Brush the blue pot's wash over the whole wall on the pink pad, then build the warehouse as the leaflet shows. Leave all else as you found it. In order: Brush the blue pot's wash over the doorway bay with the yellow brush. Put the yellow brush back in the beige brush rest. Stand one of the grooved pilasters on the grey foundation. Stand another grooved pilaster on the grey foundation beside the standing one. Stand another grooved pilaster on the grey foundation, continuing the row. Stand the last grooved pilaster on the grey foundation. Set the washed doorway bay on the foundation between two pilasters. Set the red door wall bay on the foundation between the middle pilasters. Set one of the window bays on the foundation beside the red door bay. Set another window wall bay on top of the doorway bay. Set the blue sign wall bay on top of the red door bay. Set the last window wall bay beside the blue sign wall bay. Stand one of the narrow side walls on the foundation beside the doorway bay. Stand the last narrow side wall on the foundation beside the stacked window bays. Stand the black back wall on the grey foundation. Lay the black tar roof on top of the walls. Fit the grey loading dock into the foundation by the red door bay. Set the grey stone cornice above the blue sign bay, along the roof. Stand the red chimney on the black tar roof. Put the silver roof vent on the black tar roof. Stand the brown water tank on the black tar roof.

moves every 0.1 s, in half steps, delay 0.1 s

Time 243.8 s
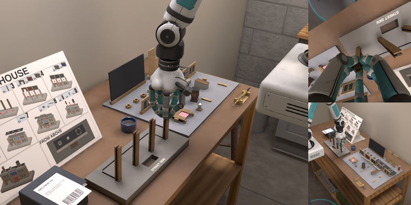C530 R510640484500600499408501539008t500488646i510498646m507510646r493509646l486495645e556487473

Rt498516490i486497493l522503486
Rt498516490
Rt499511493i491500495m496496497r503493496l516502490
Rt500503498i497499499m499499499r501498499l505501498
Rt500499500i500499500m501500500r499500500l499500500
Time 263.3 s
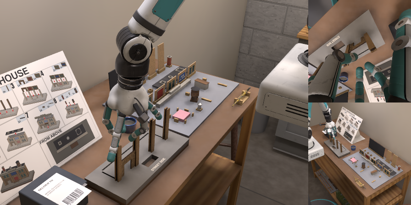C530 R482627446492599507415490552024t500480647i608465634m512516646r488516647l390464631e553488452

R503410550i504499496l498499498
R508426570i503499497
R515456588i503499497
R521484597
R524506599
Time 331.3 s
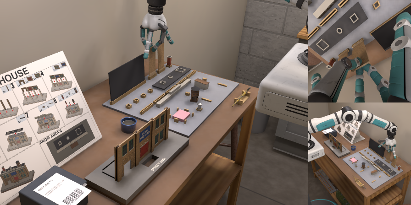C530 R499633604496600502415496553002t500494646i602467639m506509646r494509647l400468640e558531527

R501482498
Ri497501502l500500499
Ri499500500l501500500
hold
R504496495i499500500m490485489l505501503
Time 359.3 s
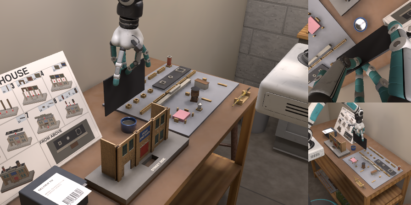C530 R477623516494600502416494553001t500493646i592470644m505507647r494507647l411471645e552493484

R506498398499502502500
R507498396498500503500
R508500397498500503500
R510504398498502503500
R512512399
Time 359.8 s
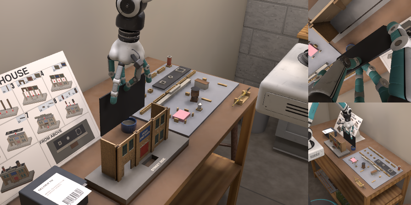C530 R478623487492600502417492555001t500493646i589471645m505507647r494507647l411471645e554488471

R513522405
R514530423499500502500
R515532449
R512524474
R509510492
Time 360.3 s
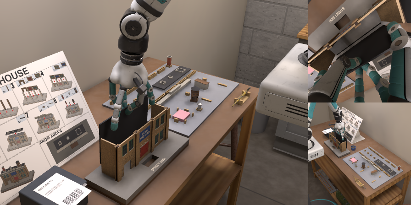C530 R481631469491600501417492555001t500493646i589471645m505507647r494507647l411471645e551489464

hold
R503496500499500502500
hold
R502498501t499519487m487483486r511488490
R503498500
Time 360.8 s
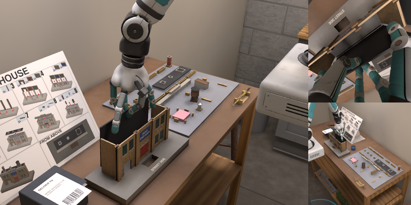C530 R481631469490600501417492555001t500493646i589471645m505507647r494507647l411471645e551489464

R506500499500502500500
R507500498
R506500495
R505500496
R506500499
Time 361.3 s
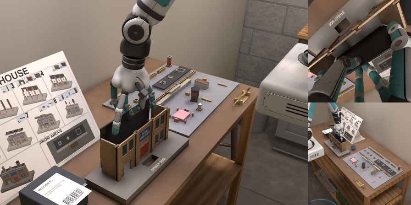C530 R482632468490600501417492556001t500493646i589471645m505507647r494507647l411471645e551489463

R504502501
hold
R502502501
R502504501
R505504504
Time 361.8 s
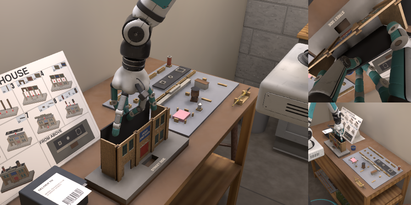C530 R482633468491600501417492556001t500493646i589471645m505507647r494507647l411471645e550490463

R505500506
R504500505501500498500
R503502500502500497500
R501506496502500497500
R500506497t499519487m486483485r510489491
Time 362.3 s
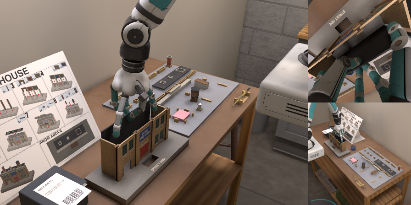C530 R482635468492600502417493556001t500493646i589471645m505507647r494507647l411471645e549491463

R501506498t499519487
R503506500t499519487
R503504500t499519487
R502504501t499519487
R502504501t499519487
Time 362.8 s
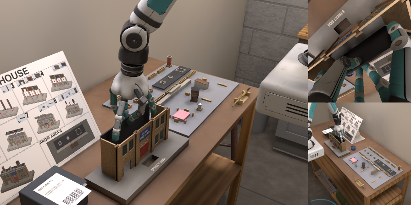C530 R482637468493600502417493556001t500493646i589471645m505507647r494508647l411471645e548493463

Rt499519487
Rt499519487
R504498501t498519488m486482485
Rt498519488
Rt498519487
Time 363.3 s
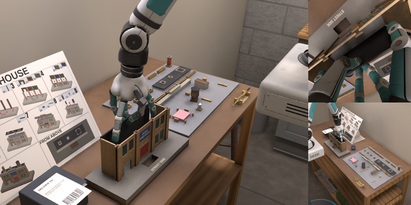C530 R482637468493600502417493556001t500493646i589471645m505507647r493508647l411471645e547493463

Rt499509493m493491493r503497497
Rt500493500m503504500r497504500
hold
Rt500493500r497504500
Rt500493500i500501501m503504500r497504500
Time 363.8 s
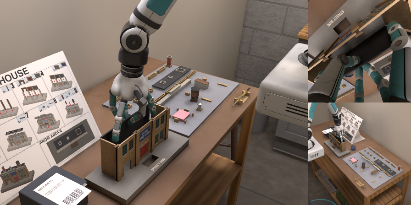C530 R482637468493600502417493556011t500487646i589471645m507511647r491511647l411471645e547493463

Rt500492500m503504500r498504500
Rt500492500m503504500r498504500
Rt500493499m503504500r498504500
Rt500492499m503504500r498504500
Rt500491500m503504500r497504500
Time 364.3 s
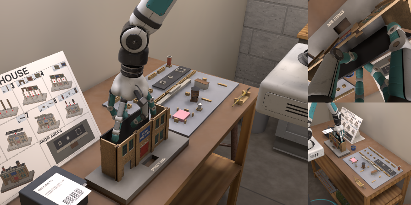C530 R482637468493600502417493556027t500476645i589471645m511516647r488517647l411471645e547493463

Rt500489502m503504500r497504500
Rt500488502m503504500r497504500
Rt500492501m503504500r497504500
Rm503504499r497504499
R503488500m503504499r497504499
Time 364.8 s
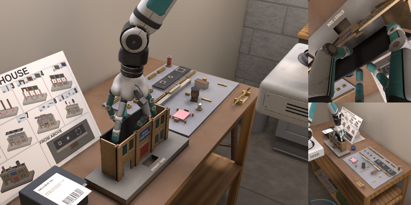C530 R482637468493600502417493556045t500462647i589471646m515521647r484522646l411471645e547493463

R503474500m503504499r497504499
R503460500m504505500r496506500
R502452501m504506501r496506501
R503456502m505506501r496506501
R503464502m504505501
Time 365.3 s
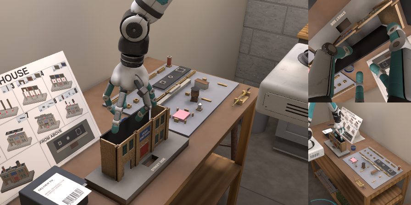C530 R482628468492600502417492556057t500462647i589471646m520528646r479529646l411471645e553488463

R503478500
hold
hold
hold
Rt500498500i501499499m501501500r499501500l499500500
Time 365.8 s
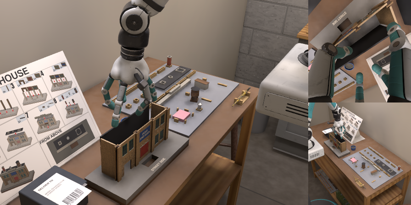C530 R482625468493600502417493556061t500462647i589471646m523531647r477531647l411471645e555487462

Rt500488503i506498497m507509503r493509503l494498497
Rt500473504i513496493m516522504r483524504l486496492
Rt500457501i513496492m525534501r478531502l481494488
Rt500464498i513496491m524533497r479530498l482494487
Rt500477496i510496492
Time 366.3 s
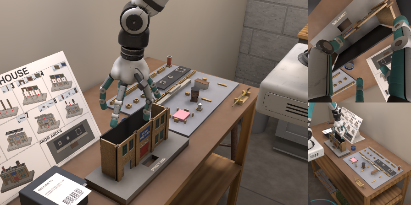C530 R482625468493600502417493556138t500421650i602467638m545562650r456560650l393465634e555487462

Rt500489497i510496491r491512496
hold
Rt500497499
Rt500497499
Rt500499500r499501500
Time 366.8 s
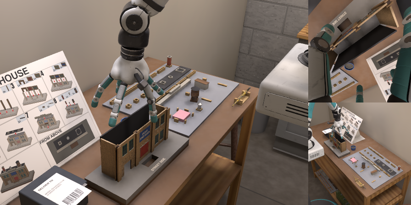C530 R482625468493600502417493556158t500410647i612463629m553572647r448572646l388464630e555487462

R506494509t500506500i501500500m499498500r502497500l499500499
R510482527500498500500t500510500m496495499r504494500
R517472552500492500500t500512500m495493500r506492500
R524474579501484498500t500510500m494492500r506492500
R529482598501480498500t500508500m494492500r506491500
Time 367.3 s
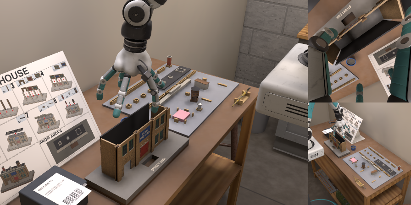C530 R485621478493600502414493550143t500422647i613463629m548565647r453564647l389464631e559484467

R532498605500478497500t500506500m493491500r506491500
R532512605500476497500t500505500m493491500r507491500
R530520604501476498500t500505500m493491500r507491500
R532524602501476498500t500506500m494491500r507491500
R532528602502476497500t500507500m494491500r507490500
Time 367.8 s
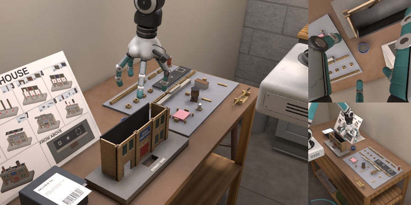C530 R493624507495600500405495530114t500431647i613463629m538552647r463551647l389464631e559486480

R532530602502478497500t500508500m493491500r507490500
R530532601501478498500t500508500m493491500r507490500
R530532601501478498500t500508500m493491500r507490500
R533532601501478498500t500508500m493490498r507490496
R531532600503478500500t500508500m493490494r507490492
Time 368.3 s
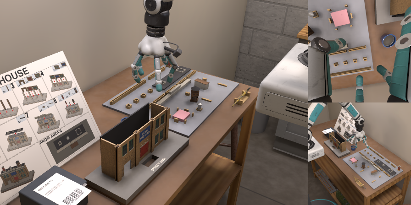C530 R501634535497600499400497509084t500443647i613463629m528539647r473536646l389464631e558494496

R531534600503480500500t500509500m493490491r507491489
R531534600502482497500t500510500m494491489r506492490
R531536600502482497500t500511495m494492491r506492493
R529536598501482498500t500512491m494492494r506491496
R531538597501484498500t500511489m494492498
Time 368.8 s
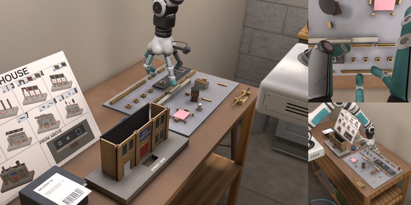C530 R509644562499600499400499490050t500459643i613463629m518525633r483523633l389464631e558507512

R532540595501486498500t500510490m496495499
R532542595503486500500t500510494m497496500
R530544594503488500500t500509497
R530544591502492501500t500507499
R527542582500494500500t500496502m499498499r501499500
